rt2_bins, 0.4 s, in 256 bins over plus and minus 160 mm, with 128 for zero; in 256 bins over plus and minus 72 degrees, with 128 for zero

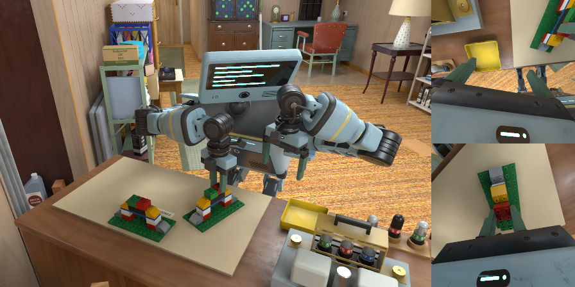R 487 63 102, 1 0 -100, 34 94 0, 30. L 444 249 201, 0 -1 -100, -34 -94 1, 110. Base. Camera 1234 416 682, -80 -39 -46, -44 90 0

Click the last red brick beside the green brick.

0 128 128 124 129 128 128 254 128 128 128 128 128 128 1 128 128 128
